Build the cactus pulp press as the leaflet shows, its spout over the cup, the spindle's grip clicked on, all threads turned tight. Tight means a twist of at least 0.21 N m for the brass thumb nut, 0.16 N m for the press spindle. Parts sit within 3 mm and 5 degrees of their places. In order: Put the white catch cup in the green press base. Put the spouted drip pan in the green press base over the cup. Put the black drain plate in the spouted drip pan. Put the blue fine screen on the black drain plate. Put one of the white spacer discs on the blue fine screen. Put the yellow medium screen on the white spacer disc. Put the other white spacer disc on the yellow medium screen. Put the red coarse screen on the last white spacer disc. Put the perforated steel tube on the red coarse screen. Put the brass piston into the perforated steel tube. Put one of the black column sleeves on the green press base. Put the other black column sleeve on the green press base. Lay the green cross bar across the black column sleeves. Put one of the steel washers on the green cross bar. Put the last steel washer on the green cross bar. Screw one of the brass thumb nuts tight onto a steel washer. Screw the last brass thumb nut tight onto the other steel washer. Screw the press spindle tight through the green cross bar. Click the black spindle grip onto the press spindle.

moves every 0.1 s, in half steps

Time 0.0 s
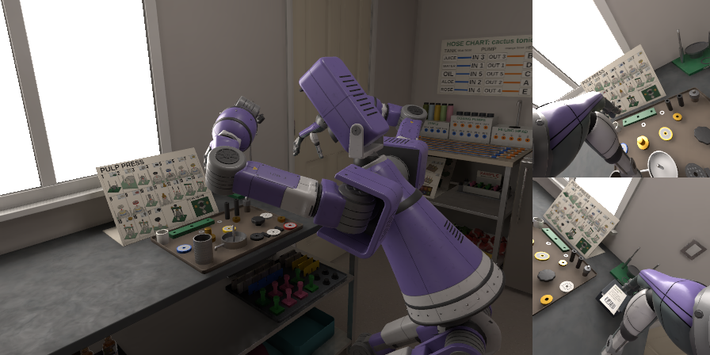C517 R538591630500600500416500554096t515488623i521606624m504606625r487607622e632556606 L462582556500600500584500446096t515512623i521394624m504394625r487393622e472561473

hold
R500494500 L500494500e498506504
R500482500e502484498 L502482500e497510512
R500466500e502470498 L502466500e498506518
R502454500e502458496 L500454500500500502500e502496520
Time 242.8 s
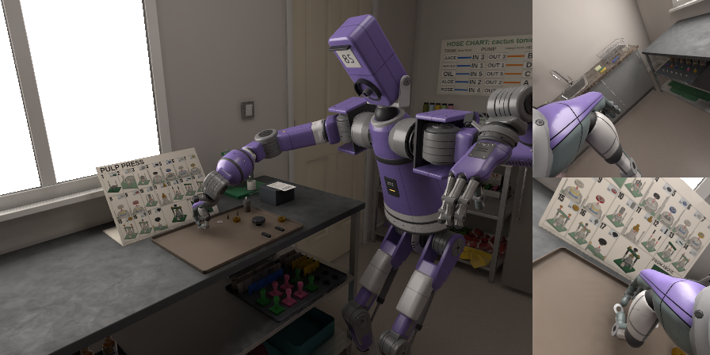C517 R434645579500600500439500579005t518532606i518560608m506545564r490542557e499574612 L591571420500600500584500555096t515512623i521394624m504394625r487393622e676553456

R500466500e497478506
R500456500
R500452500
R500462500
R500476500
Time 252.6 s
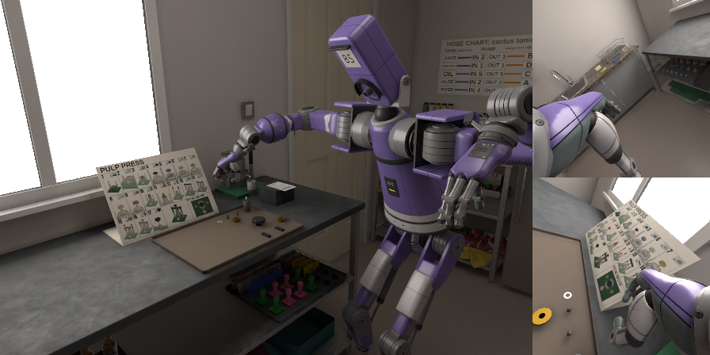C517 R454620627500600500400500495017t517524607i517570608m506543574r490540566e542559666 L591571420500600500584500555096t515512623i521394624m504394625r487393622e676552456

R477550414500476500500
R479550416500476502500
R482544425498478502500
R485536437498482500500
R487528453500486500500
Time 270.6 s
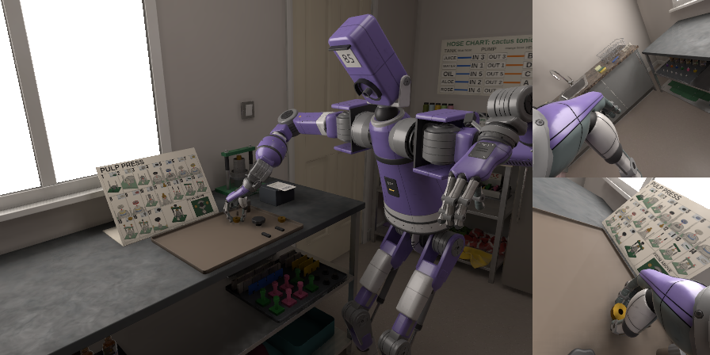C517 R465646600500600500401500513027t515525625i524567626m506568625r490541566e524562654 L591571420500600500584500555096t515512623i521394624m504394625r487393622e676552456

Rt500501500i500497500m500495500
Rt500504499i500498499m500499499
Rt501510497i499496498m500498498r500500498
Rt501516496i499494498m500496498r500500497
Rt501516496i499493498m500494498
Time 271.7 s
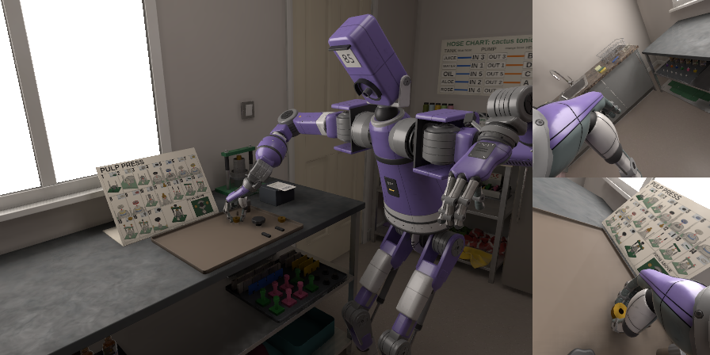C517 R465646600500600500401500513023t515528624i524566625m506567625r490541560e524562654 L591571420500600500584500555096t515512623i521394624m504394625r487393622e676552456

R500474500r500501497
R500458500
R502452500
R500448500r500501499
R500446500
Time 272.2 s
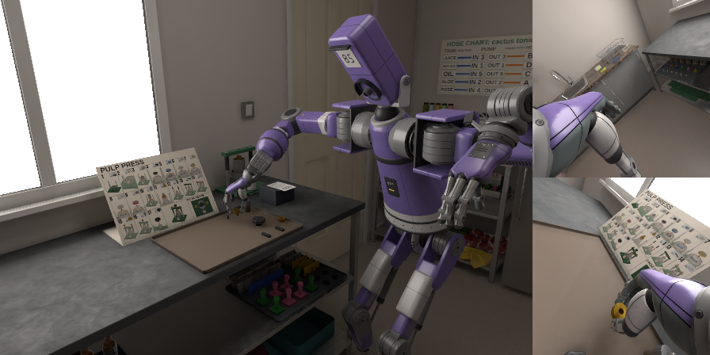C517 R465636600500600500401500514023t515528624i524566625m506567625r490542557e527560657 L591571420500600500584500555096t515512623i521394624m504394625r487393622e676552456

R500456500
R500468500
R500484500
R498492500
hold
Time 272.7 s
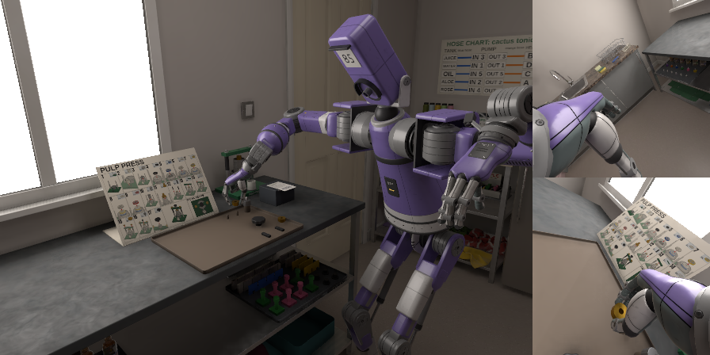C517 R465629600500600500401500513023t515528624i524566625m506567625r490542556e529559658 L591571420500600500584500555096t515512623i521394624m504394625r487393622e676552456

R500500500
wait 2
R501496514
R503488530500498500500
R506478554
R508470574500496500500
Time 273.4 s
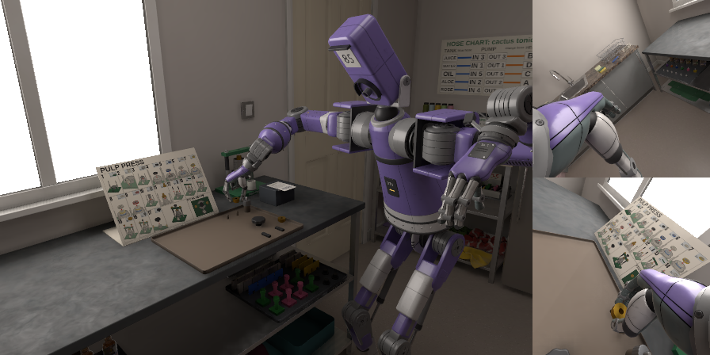C517 R465626606500600500401500513023t515528624i524566625m506567625r490542556e535559662 L591571420500600500584500555096t515512623i521394624m504394625r487393622e676552456

R509464590500496500500e580504538
R510460599500496500500e588510537
R511460603500496500500e585510527
R511458605500496500500
R510460601500496500500
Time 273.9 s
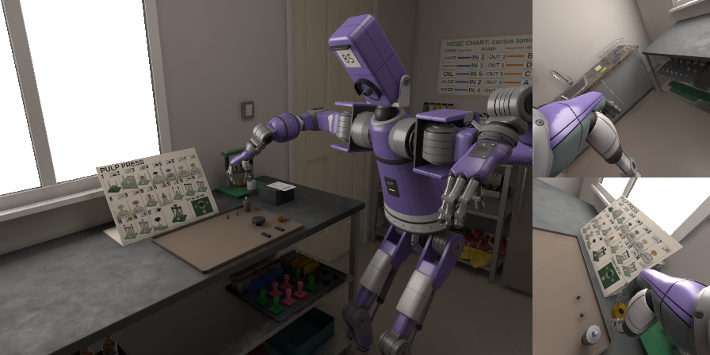C517 R468616632500600500400500509023t515528624i524566625m506567625r490542556e556561670 L591570420500600500584500555096t515512623i521394624m504394625r487393622e676552456

R511460605500496500500
R511460603500496500500e551504507
R511458605502496500500e541504504
R509458606502494500500e526506501
R509460604
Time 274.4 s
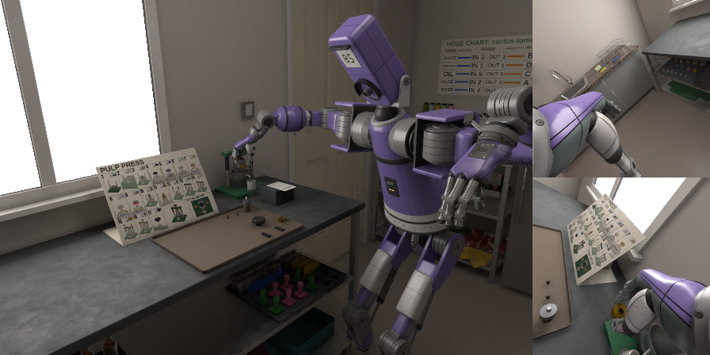C517 R471605660500600500400500505023t515528624i524566625m506567625r490542556e568561672 L591571420500600500584500555096t515512623i521394624m504394625r487393622e676553456

R511458605500496500500
R511460603500494500500
R511460605
R509458606502496500500e478500498
R509458606502496500500
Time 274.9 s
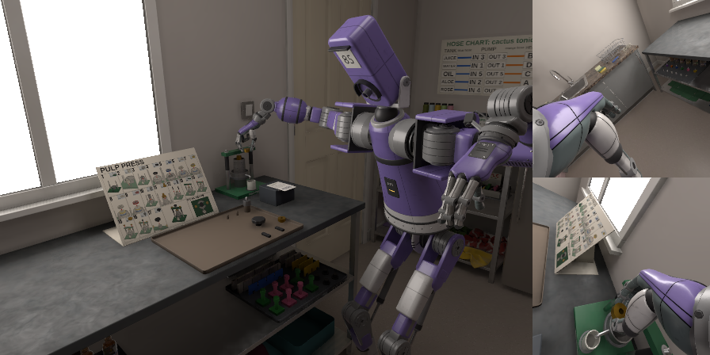C517 R473594688500600499400500501023t515528624i524566625m506567625r490542556e567561672 L591570420500600500584500555096t515512623i521394624m504394625r487393622e676553455

R510460601502496500500
R510462595502496500500
R509468586502496500500
R505490568
R503512550502498498500
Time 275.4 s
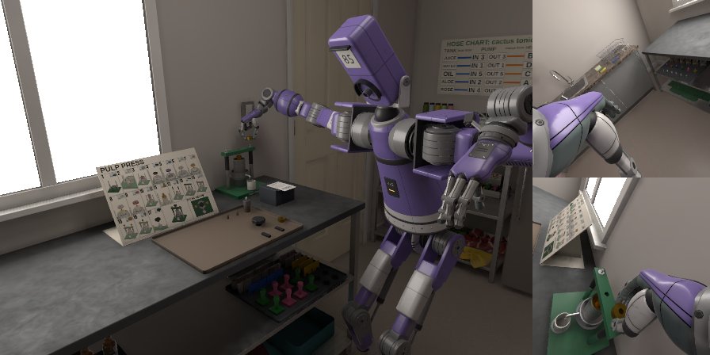C517 R476586712499600499400499497023t515528624i524566625m506567625r490542556e553557669 L591571420500600500584500555096t515512623i521394624m504394625r487393622e676553455

R501520528
R501520510
hold
hold
hold
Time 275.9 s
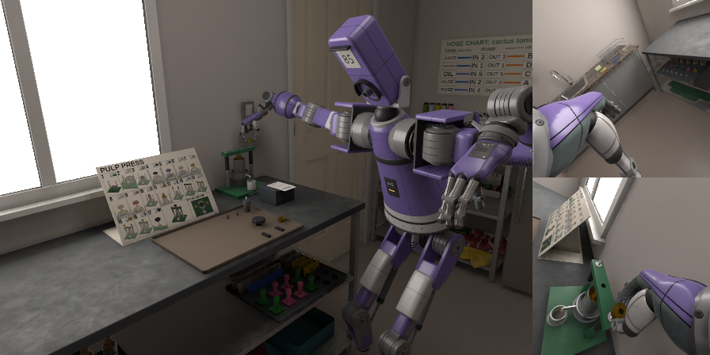C517 R476590715500600499400500496023t515528624i524566625m506567625r490542556e550556668 L591571420500600500584500555096t515512623i521394624m504394625r487393622e676553455

hold
hold
R498510500
R498518498
R498518498
R500512500
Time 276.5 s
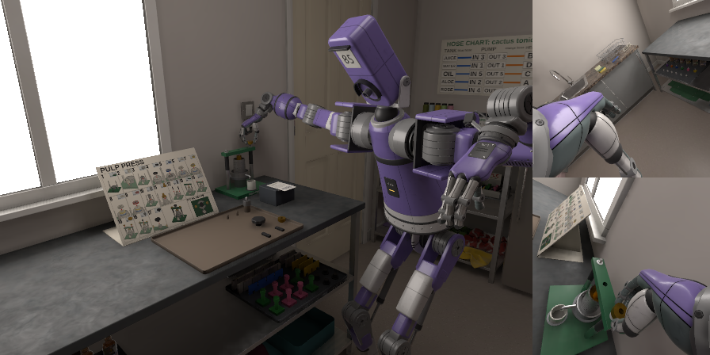C517 R476593715500600500400500496023t515528624i524566625m506567625r490542556e551557669 L591571420500600500584500555096t515512623i521394624m504394625r487393622e676553455

hold
hold
R500500500
hold
Rt502516496i498491498m500491497r500501499
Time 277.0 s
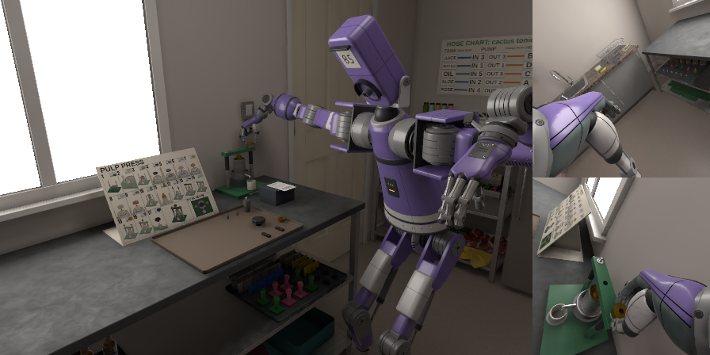C517 R476593715500600500400500496023t515528624i524566625m506567625r490542556e551558669 L591571420500600500584500555096t515512623i521394624m504394625r487393622e676553455

R500502500t502518495i498490497m500490496
R500504500502506500500
R500502500502538500500
R500500500500570500500t502517495i499491498m499492497
R500500500500586502500e556494512
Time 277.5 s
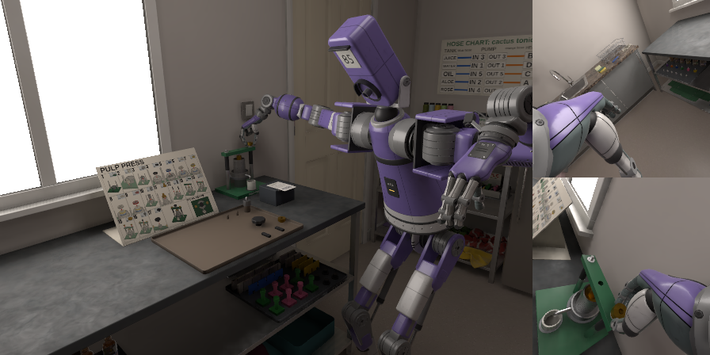C517 R476594715501600500401501515023t516528624i524565625m507566625r490543555e559558671 L591571420500600500584500555096t515512623i521394624m504394625r487393622e676553455

R500500500500594502500
R500500500500596502500t501516496i499492498m500492497e508486501
R500500500500604500500t501515496
R498500502498612500500t501514496m500493497
R498500502500616500500i498493498
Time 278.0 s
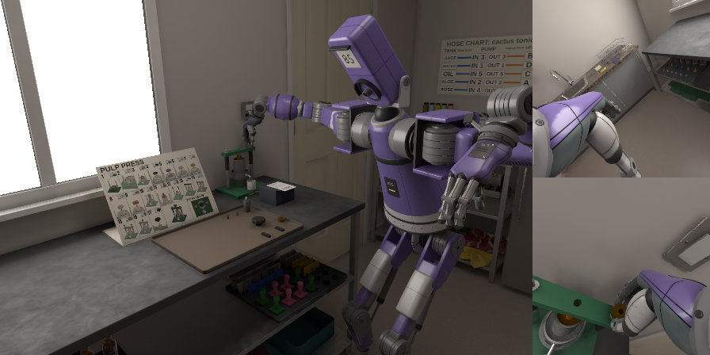C517 R475594715500600500458501591023t515527624i524565625m506566625r490543555e558554670 L591571420500600500584500555096t515512623i521394624m504394625r487393622e676553455

R498500502500614500500t501510498i499495499m500495499
R500500502500610500500t500503500i500499500m500499500
R500500502500598500500t501500500i501501500m500501500
R500500500502536500500t501500500i500503500m500502500
R500502498500458498500t501500499i500504500m500503500e545502524
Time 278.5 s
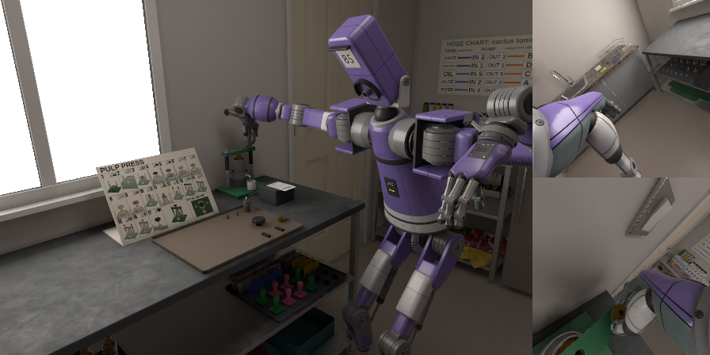C517 R475594716499600500536500593027t515525625i524566625m506568625r490543555e536555663 L591571420500600500584500555096t515512623i521394624m504394625r487393622e676553455

R504502500500410498500t501498500i500504500m500502500
R504504500498394500500t500498499i500503500m500503500
R502502500498386500500i500502500m500501500
R500500498498384500500t499499499
R500500498498388500500i500501500r500499503
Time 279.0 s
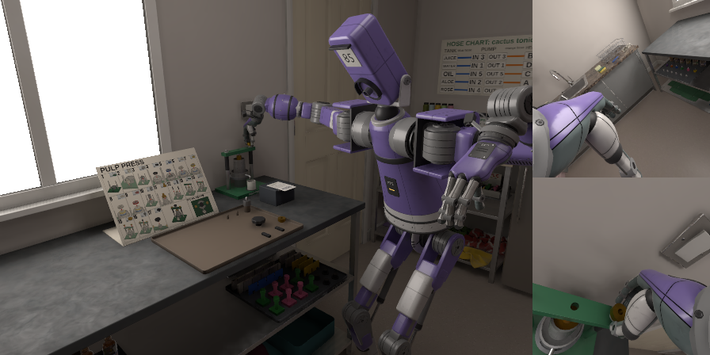C517 R476594716501600500447500585033t516522624i524570625m506570625r490543555e560555671 L591571420500600500584500555096t515512623i521394624m504394625r487393622e676552456

R500498500498394502500t499500500r500497506
R498498502498404504500t500503501i500496500m500497501r500497510
R498498502498406502500t500504501i500495500m500496501e465526492
R498498500500410502500t500504500i500495500m500495500
R498500500500450502500i499498500m500499500
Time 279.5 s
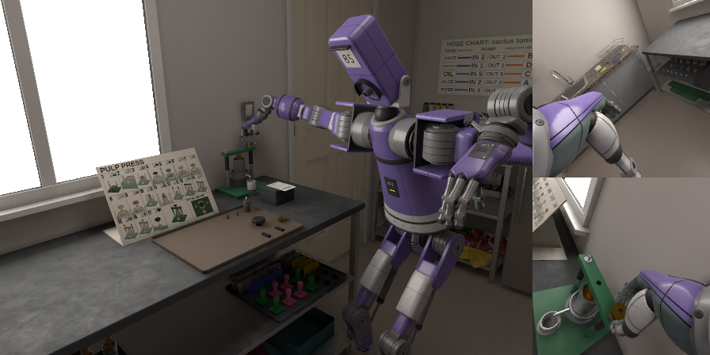C517 R476594716501600500402501519028t515524625i524568626m506567626r490540565e555559670 L591571420500600500584500555096t515512623i521394624m504394625r487393622e676553456

R500500500500520500500t500506498i499497499m500497498
R500500500500570500500t501515496i499494498m500494497r500500497
R500500500500588500500t502521494i499490497m500491496
R500500500500592502500t502519495r500500497e526486503
R498498500500600502500i498490497m500490497r500500497
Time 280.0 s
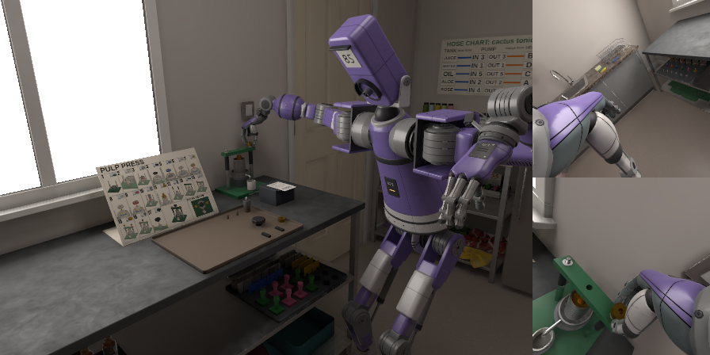C517 R476594716501600500419501558024t515527624i524565625m506566625r490540563e562557671 L591571420500600500584500555096t515512623i521394624m504394625r487393622e676553455

R498498500500610502500
R498498500500612500500r500500497
R498498500500614500500r500501497
R498498500500614500500t501510498i499496499m500496498r500500499
R498498502500608500500t500501500i500501500m500501500r500500502
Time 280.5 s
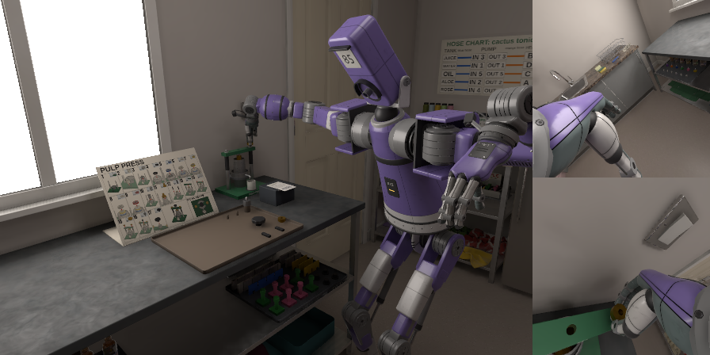C517 R475594716500600500507500600024t514526624i523564625m507565625r490541559e546554667 L591571420500600500584500555096t515512623i521394624m504394625r487393622e676553455

R500500500500578500500t501500500i500502500
R500502498500504498500t502500499i500503500m500502500
R502500498500436498500t501498500i500503500m500502500e574496533
R506500499500400500500t501497500i500503500m500502500
R504502498498390500500m500502500
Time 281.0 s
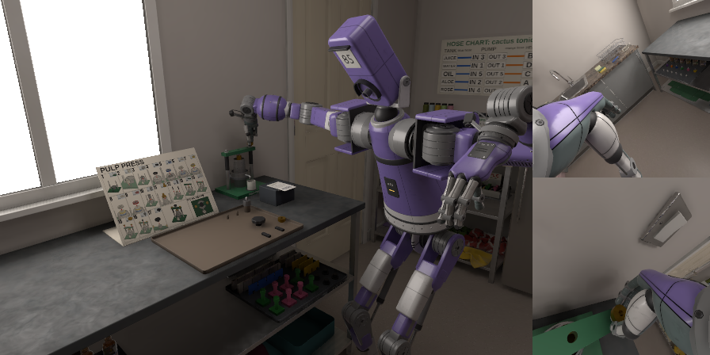C517 R475594716500600500497500600031t515522624i523568625m507568625r490540561e548554668 L591571420500600500584500555096t515512623i521394624m504394625r487393622e676553455

R500502498498386498500e589504521
R498502498498384500500t500501500i500501500m500502500r500500501
R500500500498390502500i500501500r500500503
R502498502500400502500i500501500r500500504
R500500500500406502500t500505500i500497500m500495500r500500504
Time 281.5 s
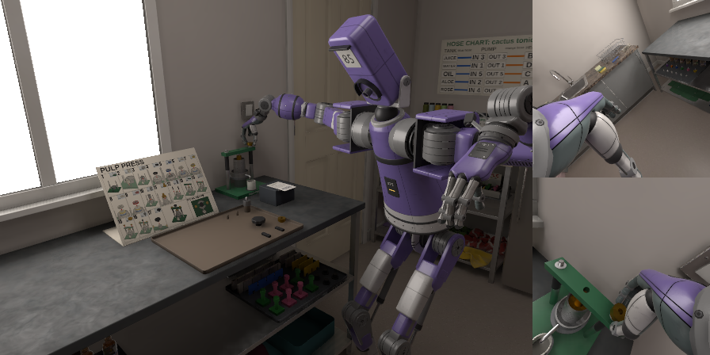C517 R476594716501600500415501552033t515523624i524570625m507571625r490540564e562556671 L591571420500600500584500555096t515512623i521394624m504394625r487393622e676553455

R498500500498410502500t500505500
R498500500498418502500t500505500m500495500
R500500500500470500500t500502499i500501500m500499499
R500500500500536500500t500510497i500498499m499497498r500500498e531506507
R500500500500576500500t501517495i499494498m499493497r500500497
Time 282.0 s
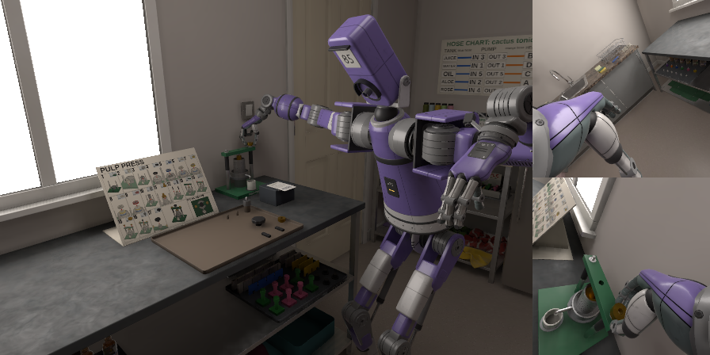C517 R476594716501600500402501518027t515526624i524568625m507567625r490540566e557558670 L591570420500600500584500555096t515512623i521394624m504394625r487393622e676553455

R500498500500588502500t502520495i499491498m499490497
R498500500502594500500t502518495r500500497e518484502
R498500500500598500500t502518495r500500497
R498498500500608500500m500491496
R498498500500614500500r500500497
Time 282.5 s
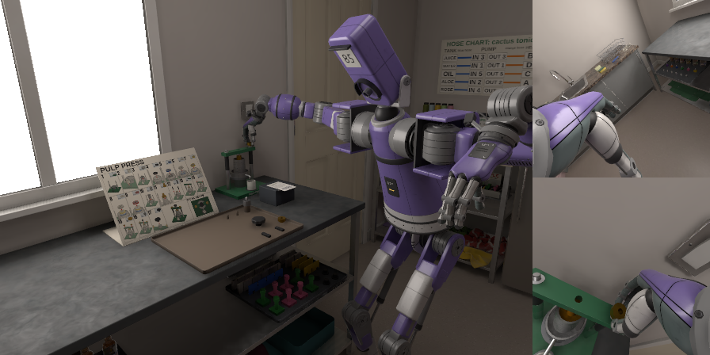C517 R476594716500600500442500581024t515527624i524566625m506565625r490540561e559554671 L591571420500600500584500555096t515512623i521394624m504394625r487393622e676552456

R498500500500616500500t502517495i499494498m500492497
R498498502500610500500t501508498i499497499m500496499r500500499
R498498502502606500500t501500500i500501500m500501500r500500502
R498500500502564500500t501500500i500502500r500500502
R500502498500488498500t502500500i501504501m500502500
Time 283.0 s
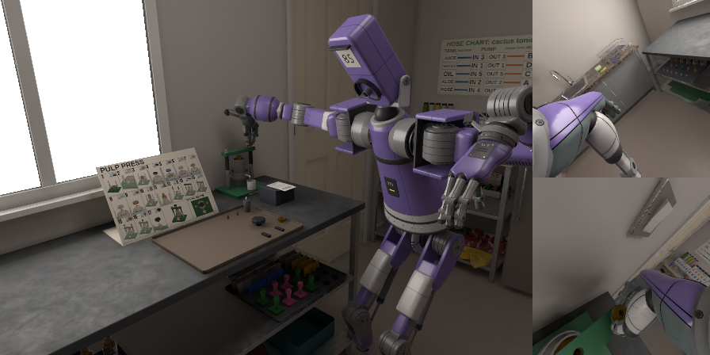C517 R475594716499600501537500593027t514525624i524566624m506567625r490540561e536555663 L591571420500600500584500555096t515512623i521394624m504394625r487393622e676552456

R502500500500426498500t501499500m500502500e584496536
R506500499500396498500t501498500
R504502498498390500500
R502500500498386500500e587504521
R500500500498386500500t499500500m500501500r500500501
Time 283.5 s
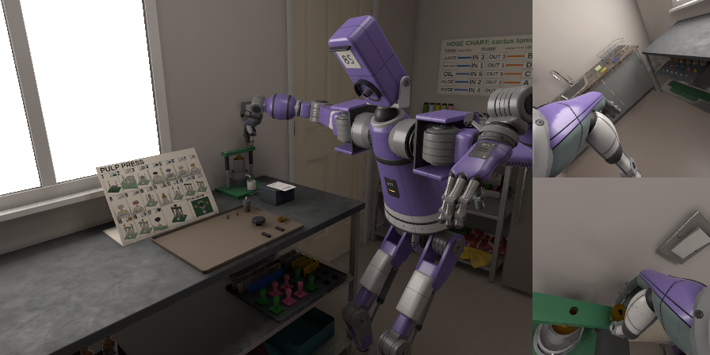C517 R475594716501600501454500589031t516523624i524569625m506569625r490541561e558554670 L591570420500600500584500555096t515512623i521394624m504394625r487393622e676553455

R500500500498392500500i499501500r500500503
R500500502498398502500t499502500i499499500m500499500r500500505
R500500502498404502500t500505500i500496500m500495500
R500500502500410502500t500505500
R498500500500422500500t500501500i500499500m500500499
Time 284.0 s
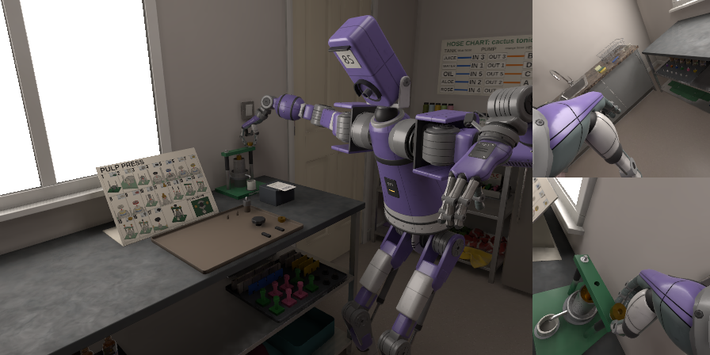C517 R476594716500600500402500518027t515525625i524567626m506567626r490540566e558558670 L591571420500600500584500555096t515512623i521394624m504394625r487393622e676553455

R500500498500452500500t500508498i499497499m500498499r500500499
R500500498500482500500t501516495i499494498m500495497r500500497
R500500500500496500500t502521494i499492497m500492497
Rt501515496i499493498m500494498r500500497
Rt501513497r500500497
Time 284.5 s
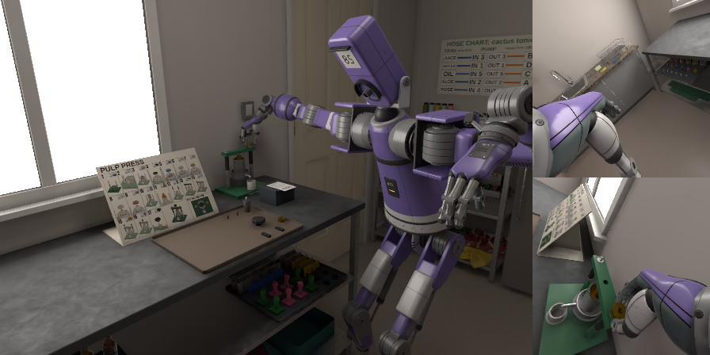C517 R476594716500600500400500496024t515527624i524566625m506566624r490541563e550557669 L591570420500600500584500555096t515512623i521394624m504394625r487393622e676553455

R498498500500506500500t501516496i499492498m500493498
R498498500500536500500t501518495i499491498r500500497
R500500500500566500500t502520494m500493497r500500497e568510515
R500500500500582500500
R500500500500592502500r500501497
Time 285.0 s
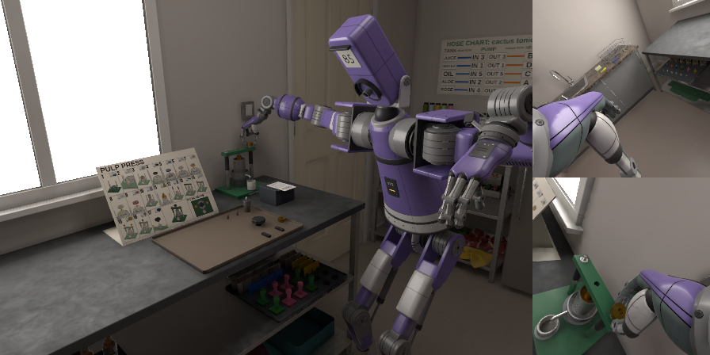C517 R476594716501600500406501534024t515527624i524565625m507565624r490541559e560558671 L591570420500600500584500555096t515512623i521394624m504394625r487393622e676553455

R498500500500596502500e514482503
R498498500500604500500
R498498500500610500500r500501499
R498498500500616500500
R498498502500616500500t503516496i499493498m499494498
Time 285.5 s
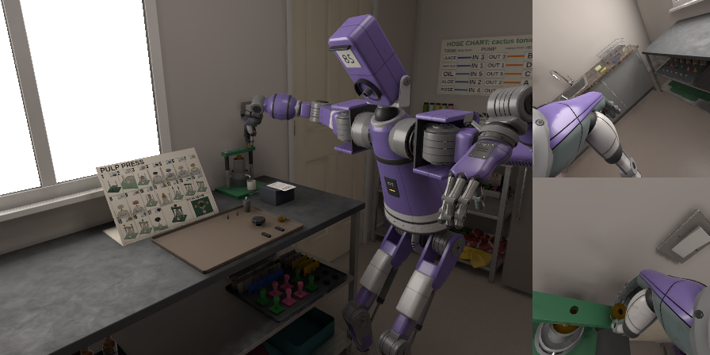C517 R476594715500600499474501596024t514527624i524565625m507565624r490542556e555553670 L591571420500600500584500555096t515512623i521394624m504394625r487393622e676553455

R498498502502610500500t501506499i499498500m500498500
R498498502502604500500t501500500i500501500m500501500r500499500
R500500502500550500500t501500500i500502500
R502504500500474498500t501499499i501504500m500502499e530502515
R504502500500418498500t500498500i500504500m500502500
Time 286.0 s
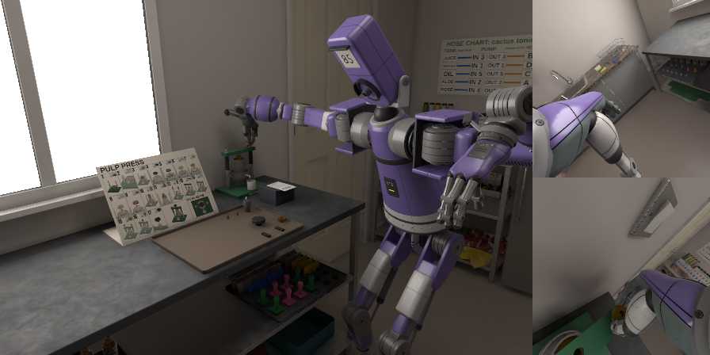C517 R475594716499600501527499596027t515524624i524566625m507567624r490541556e539554664 L590571420500600500584500555096t515512623i521394624m504394625r487393622e676553456

R506502497498394498500t500498500i500503500m500502500
R504500498498386498500
R500500500498386500500e580508518
R500500500498386500500i500501500m500501500r500499505
R502500500498396502500m500501501r500499506
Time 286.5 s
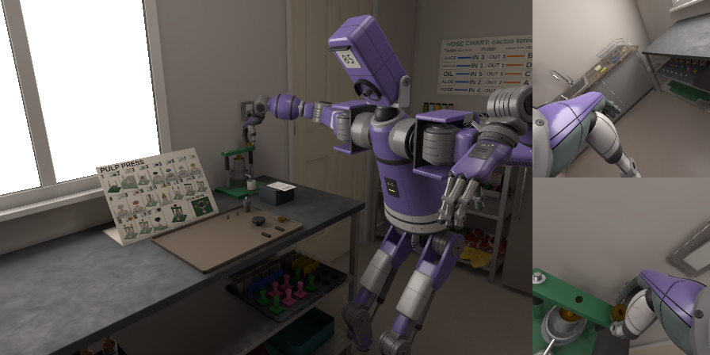C517 R475594715501600500433501574032t515522624i524569625m507569624r490541557e561555671 L591571420500600500584500555096t515512623i521394624m504394625r487393622e676553455

R502500502500402502500t500503500i500499500m500499501r500499509
R500500502500408502500t500506500i500496501m500496501
R498498502498412502500i500496500m500495500
R498498500498436500500t500504500i500496500
R498500500500498500500t501506499i499498499m500498499
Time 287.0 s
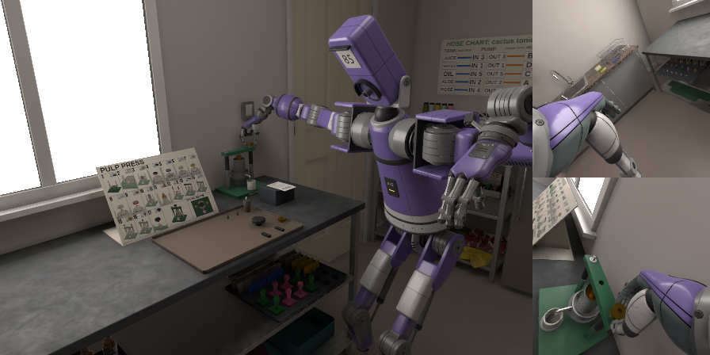C517 R476594716500600500400500506026t515525625i524567625m507566626r490540566e554558670 L591570420500600500584500555096t515512623i521394624m504394625r487393622e676553455

R500500500500554500500t501514496i499496499m499496498r500500497e547502509
R502500498500582500500t503521494i499493498m499493497
R498500498500592502500r500500497e533484507
R498500498500596502500t503520494i499489497m500490496r500500497e510488501
R496500498500602500500r500500497
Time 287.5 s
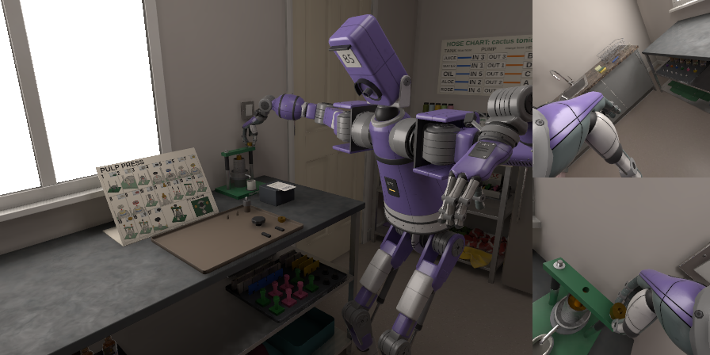C517 R476594716500600500426500568023t514528624i524566625m506565625r490540562e563556671 L591571420500600500584500555096t515512623i521394624m504394625r487393622e676553455

R496498500500610500500m500491497
R496500500502614500500i498491497r500501497
R496500500502616500500t503514496i499494498m500494498r500500498
R496498500500610500500t501505499i500499499m500499499r500500501
R496498502500598500500t501500500i501501500m500501500
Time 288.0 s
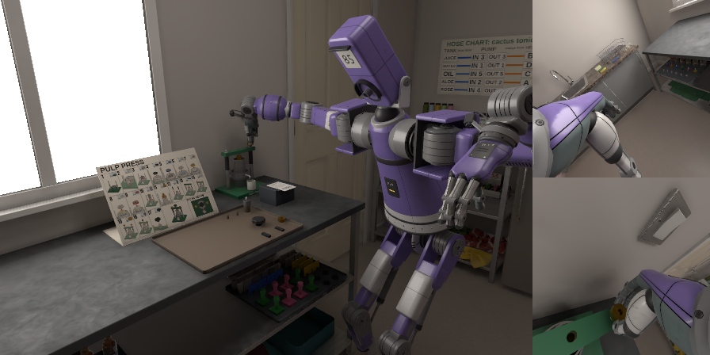C517 R476594716499600500518500598024t511526624i524565625m506564625r490540559e543554666 L591571420500600500584500555096t515512623i521394624m504394625r487393622e676553455

R498500500500534498500t502500500i500503501m500502500
R500502498502458498500t502500500i500504501m500502500
R504500500500410498500t501499500i500504501m500502500e599492542
R506500499500392498500t500498500i500503500m500502500
R500504500498388500500m500502500
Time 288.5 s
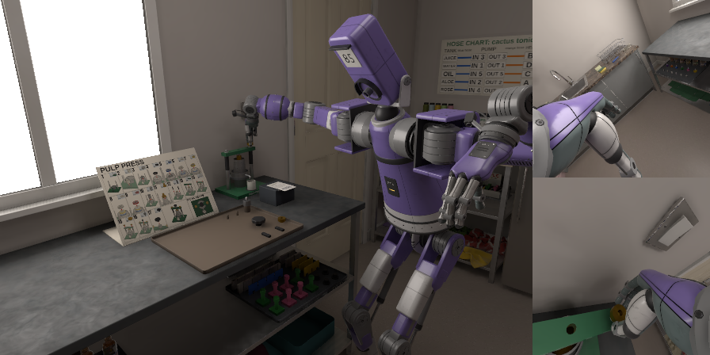C517 R475594716500600501485500599030t513523624i524569626m506568625r490540561e552553669 L591570420500600500584500555096t515512623i521394624m504394625r487393622e676552456

R500502500498386500500
R500498500498390500500e547516509
R502498502500396502500t501500500m500501500r500500502
R500500502500404502500t502505500i499497500m500497500r500500505
R500500502498410502500t502507500i499495500m500496500r500500505
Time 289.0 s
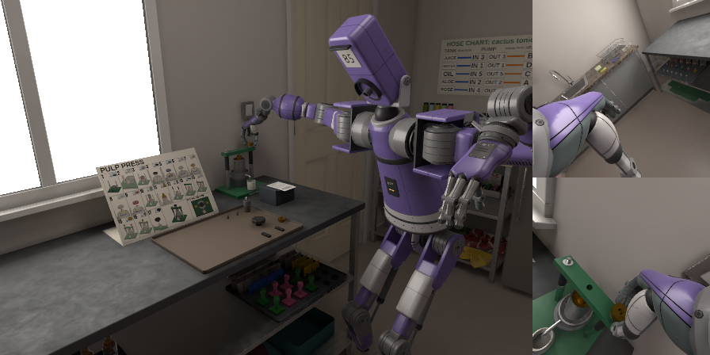C517 R476594716501600501410500543031t513523624i524570625m506569625r490540563e562557671 L591571420500600500584500555096t515512623i521394624m504394625r487393622e676552456

R498498502498412500500
R498498500500444500500t501504499i500499500m500499500
R498500498500510500500t501511497i499495498m500497498r500500498
R500500500500564500500t502519494i499492497m500494497r500500497e551502511
R502500498500584502500t502520494m500494497
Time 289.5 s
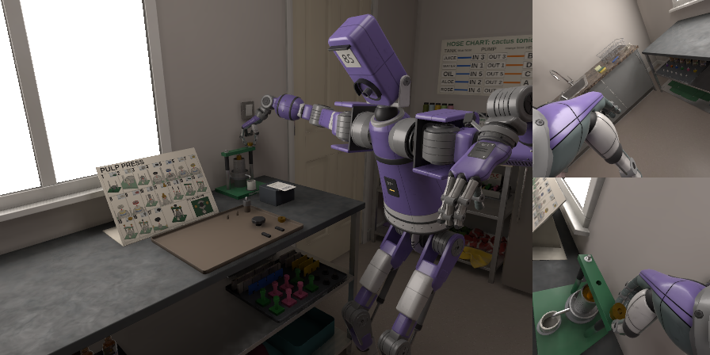C517 R476594716501600500404501527023t514527624i523566625m506565624r490540564e559558671 L591571420500600500584500555096t515512623i521394624m504394625r487393622e676553455

R500500498500590502500t504520494i499490498m500493498r500500497e531486505
R498500498500596500500t504518495r500500497
R496500500500608500500e467484495
R496500500500612500500r500500497
R496500500500614500500
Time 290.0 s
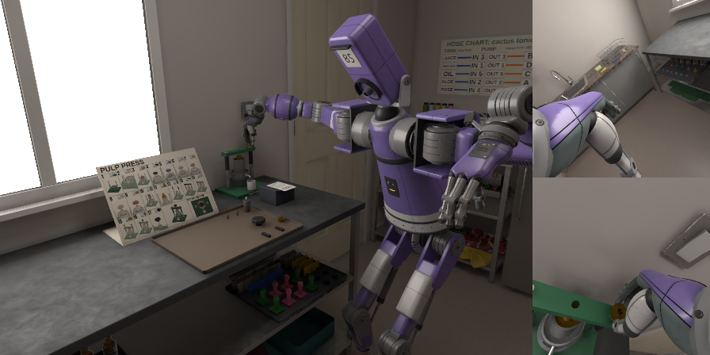C517 R476594716500600499462500593022t513527624i524565625m506564624r490540560e557554670 L591570420500600500584500555096t515512623i521394624m504394625r487393622e676552456

R496500500500612500500t503512498i499495499m500496499
R496500502502608500500t501502500i500499500m500499500r500500501
R498500500502590498500t501500500i500502500m500501500r500500502
R498502500500522498500t502500499i500503500m500502500
R498502498500446498500t503500499i500504500m500503499e557498528
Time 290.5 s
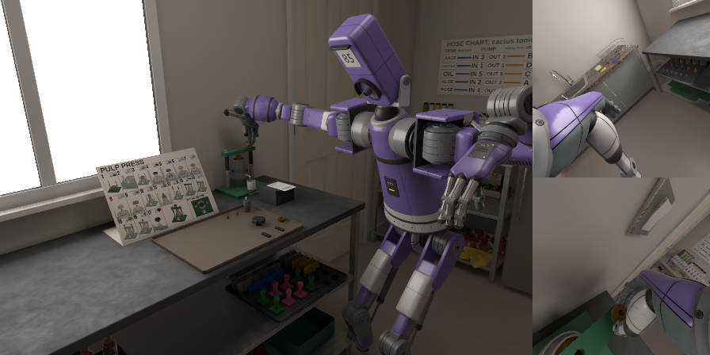C517 R475594716500600500534500594027t511525624i524566625m506567625r490540560e537554663 L591571420500600500584500555096t515512623i521394624m504394625r487393622e676552456

R504500500500404500500t502499499i500504500m500502499
R504502500498390500500t501499500
R502502500498384498500
R500500498498384500500t500499500
R502500500498390500500
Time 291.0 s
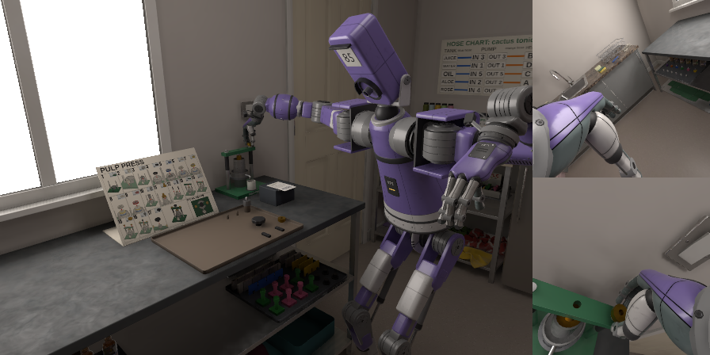C517 R475594715501600500442501582032t513522624i524570625m506569624r490540561e560554671 L591571420500600500584500555096t515512623i521394624m504394625r487393622e676552456

R502500502500398502500t501500500m500501501r500500502e515524505
R500500502500404502500t502505500i500496500m500498501r500500505
R500500502498406502500m500497501r500500505
R498498502498414500500i500495500m500496500
R498498500500464500500t501500500i500499500m500501500
